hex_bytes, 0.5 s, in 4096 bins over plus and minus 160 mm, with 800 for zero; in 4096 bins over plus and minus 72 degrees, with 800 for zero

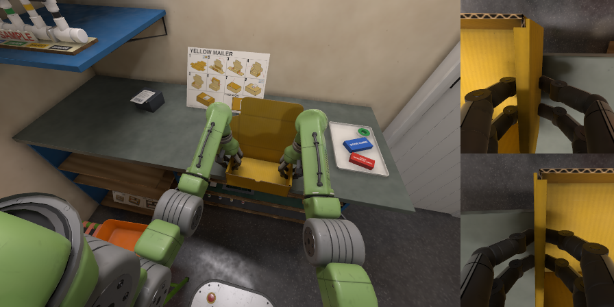R 230 612 416, 0 100 0, -97 0 22, 3, tips 18 -7 146, 18 12 144, -18 11 146, -18 -8 146. L 2 630 472, 15 99 -3, -96 16 24, 3, tips 19 6 142, 18 -12 144, -18 -13 144, -18 6 141. Base. Head 14 50. Camera 1463, 0 77 64, 100 0 0

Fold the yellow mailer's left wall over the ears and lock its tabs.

8017FA800800800800FFF8008008008008008008008008008008008007F87EC82261D804801FFF8008008008007EE8138007EF812800800800800800800800800
